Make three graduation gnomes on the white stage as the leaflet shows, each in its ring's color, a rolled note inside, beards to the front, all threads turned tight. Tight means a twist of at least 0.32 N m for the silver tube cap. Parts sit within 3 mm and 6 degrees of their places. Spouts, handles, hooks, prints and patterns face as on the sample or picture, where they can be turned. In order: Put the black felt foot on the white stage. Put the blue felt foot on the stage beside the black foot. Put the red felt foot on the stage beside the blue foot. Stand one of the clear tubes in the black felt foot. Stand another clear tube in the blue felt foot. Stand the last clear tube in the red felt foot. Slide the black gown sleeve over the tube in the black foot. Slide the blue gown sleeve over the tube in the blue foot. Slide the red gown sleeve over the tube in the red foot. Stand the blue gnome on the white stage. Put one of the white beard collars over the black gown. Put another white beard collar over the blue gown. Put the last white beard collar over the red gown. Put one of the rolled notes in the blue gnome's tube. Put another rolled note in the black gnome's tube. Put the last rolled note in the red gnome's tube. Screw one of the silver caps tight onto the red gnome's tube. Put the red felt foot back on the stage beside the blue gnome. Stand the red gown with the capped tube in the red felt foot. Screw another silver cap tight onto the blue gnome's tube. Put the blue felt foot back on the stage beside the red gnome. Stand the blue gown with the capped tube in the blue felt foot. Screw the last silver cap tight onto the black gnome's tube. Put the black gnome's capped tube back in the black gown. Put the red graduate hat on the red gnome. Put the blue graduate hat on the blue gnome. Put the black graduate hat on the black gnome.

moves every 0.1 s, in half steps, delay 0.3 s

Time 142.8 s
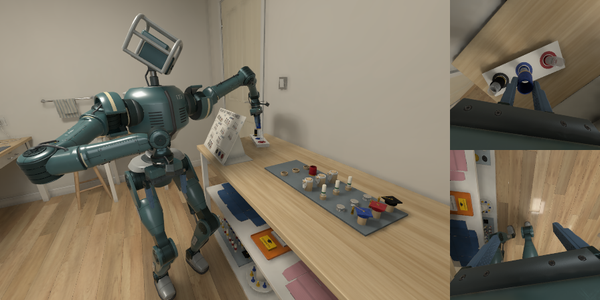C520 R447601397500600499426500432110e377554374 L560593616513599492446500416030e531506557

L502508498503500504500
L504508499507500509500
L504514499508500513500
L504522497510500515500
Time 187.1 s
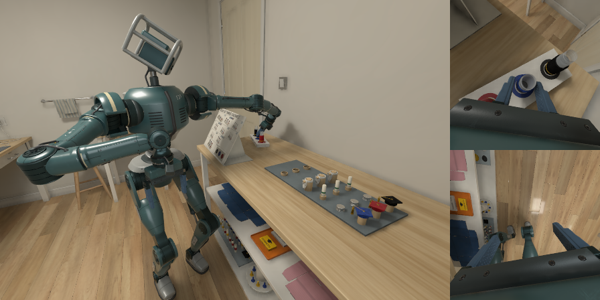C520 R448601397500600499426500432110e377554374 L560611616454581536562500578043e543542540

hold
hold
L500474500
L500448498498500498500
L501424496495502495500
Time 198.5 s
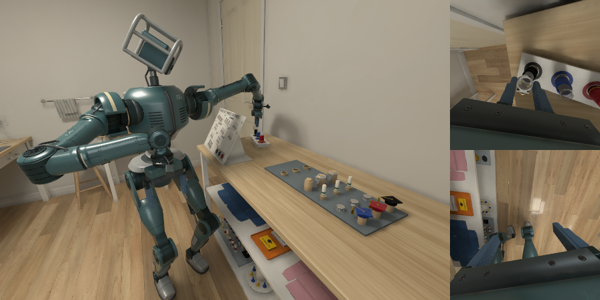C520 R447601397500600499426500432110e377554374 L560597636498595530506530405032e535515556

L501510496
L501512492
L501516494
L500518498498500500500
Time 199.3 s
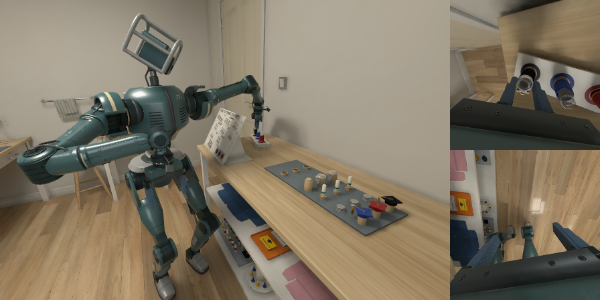C520 R447601397500600499426500432110e377554374 L560603636498596528506528404032e536518557

L500504500474500499500
L500502498
hold
hold
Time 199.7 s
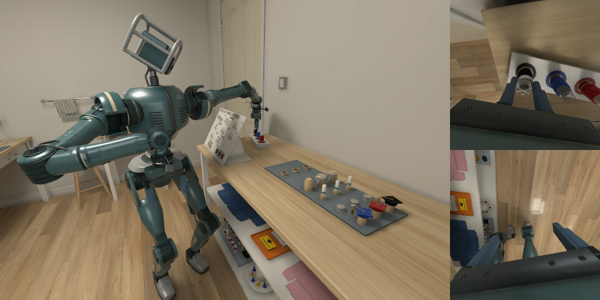C520 R447601397500600499426500432110e377554374 L560604637500600501506501400032e530525570

hold
L500500500500500500515
hold
hold
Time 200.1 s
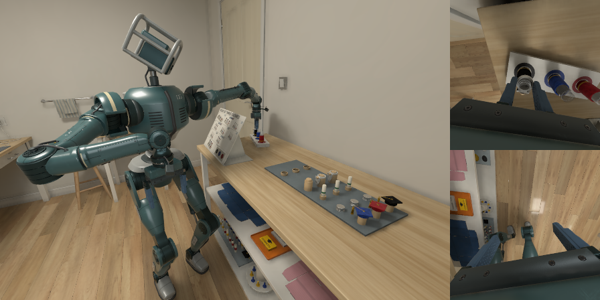C520 R447601397500600499426500432110e377554374 L560604636500600500506500400032e529527572

hold
hold
L500490500
L500480500
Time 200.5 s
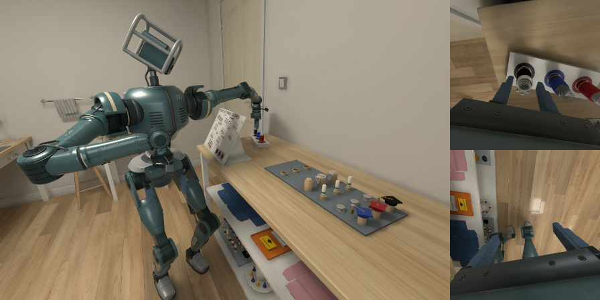C520 R447601397500600499426500432110e377554374 L560604636500600500506500400047e529527572

L500468500
L500462500
L502464500e499482494
L500474500
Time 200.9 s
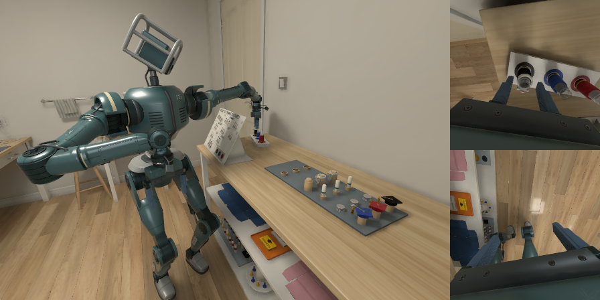C520 R447601397500600499426500432110e377554374 L560601636500600500506500400047e529526572

L498486500
L500496500
hold
hold
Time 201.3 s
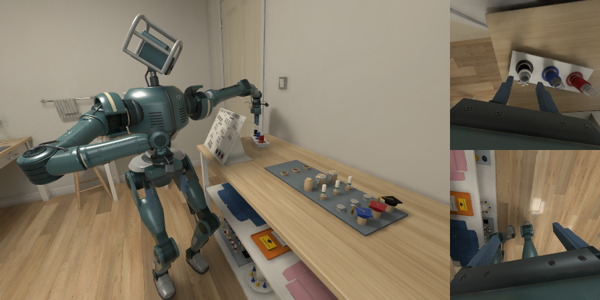C520 R447601397500600499426500432110e377554374 L560594636500600500506500400047e529523570

B501500500
B509497500
B522492500
B534487500
B536487500
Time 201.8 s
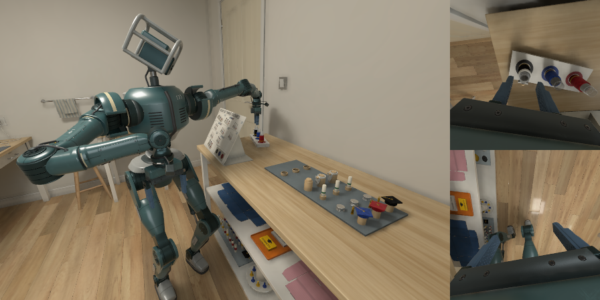C520 R448601397500600499426500432110e377554374 L560594636500600500506500400047e529523570

B528490500
hold
hold
hold
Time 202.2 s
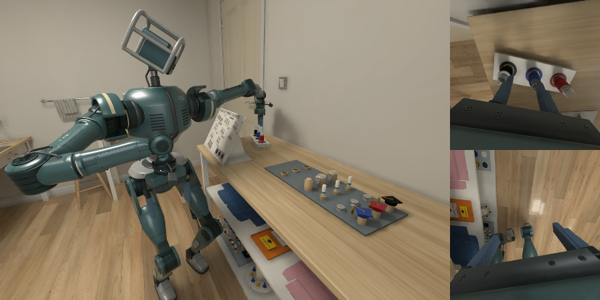C520 R453601383500600499426500432110e382554362 L565594623500600500506500400047e534523559

hold
hold
hold
hold
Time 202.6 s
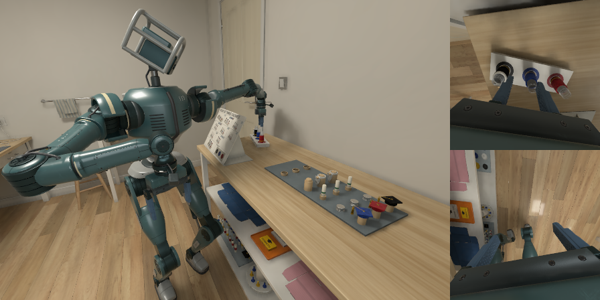C520 R454600382500600499426500432110e384554359 L566594622500600500506500400047e535523556

hold
L500496498
L501480490
L505462474
L512460439500498500500
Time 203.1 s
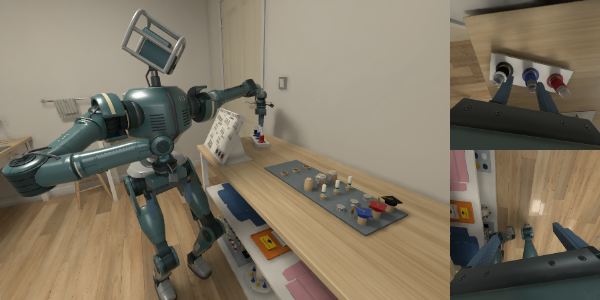C520 R454601382500600499426500432110e384554359 L566594622500600500506500400047e535523556

L519472404500496500500
L524486380500494500500
L525498372500494502500e518448393
L525506370500494502500e509458398
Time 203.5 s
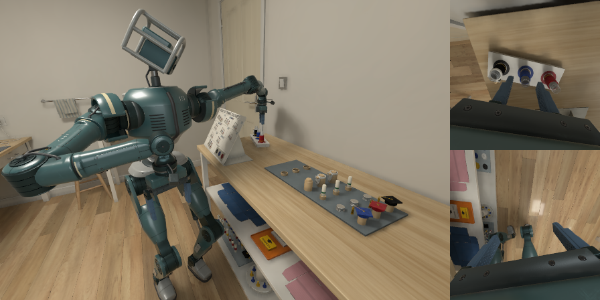C520 R454601382500600499426500432110e384554359 L567588615500600500507500400047e538516549

L525508370500494500500
L525506370498492500500
L525506370498492502500
L525506370498492502500e491488404
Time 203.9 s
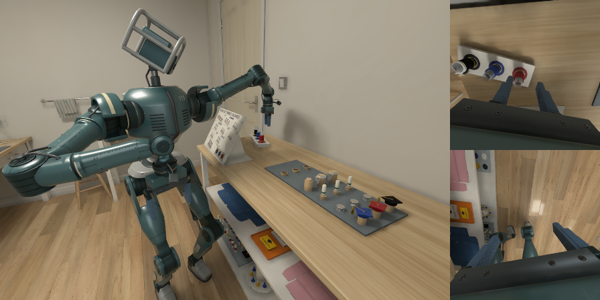C520 R454601382500600499426499432110e384554359 L572587589500600500511500401047e542505526

L525506370500492500500e484490407
L527506370500490500500e480496409
L527508372500490500500
L525508372498492500500
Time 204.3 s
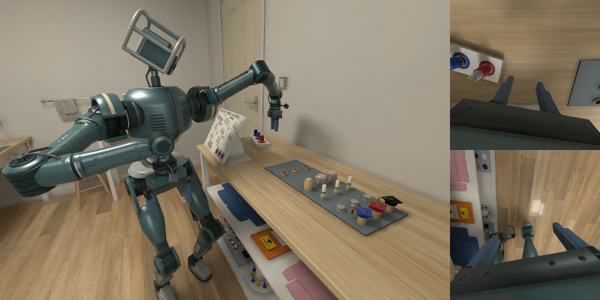C520 R454601382500600499426499432110e384554359 L577589561500600500516500401047e542501504

L525506370498492500500
L527506370498492500500e471514428
L527506370500492500500e470516436
L525506372500492500500e470520439
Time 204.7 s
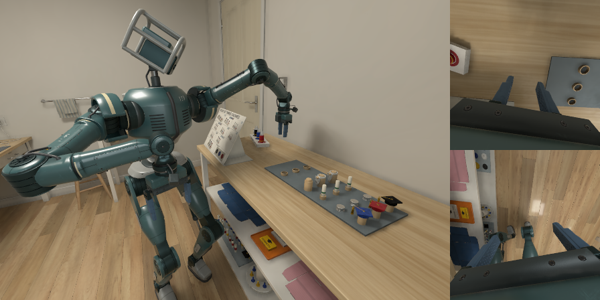C520 R454601382500600499426499432110e384554359 L583591533500600500523500403047e537502485

L525506370498492500500e473526444
L527508370498492500500e476528452
L527508370500492500500e479532459
L527508372500492500500e482534465
